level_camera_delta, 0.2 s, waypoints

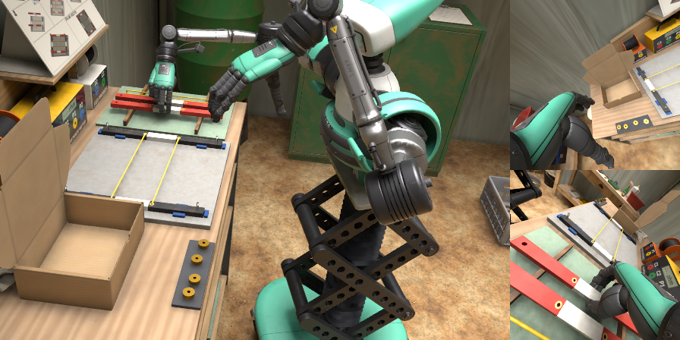R -207 797 1535, -1 100 0, -2 0 -100, 20, tips 15 32 125, 22 67 127, 3 66 127, -10 40 66, -21 39 60. L 27 433 846, 0 100 0, 98 0 18, 96, tips 15 12 123, 21 -106 124, 4 -106 125, -13 -107 122, -28 -104 102. Base. Camera 1701, 5 55 83, 100 -9 0

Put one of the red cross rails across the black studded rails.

R500501500500500500485t499505499i500496499m499497500r500500500l499500500 L500500500 B500500500
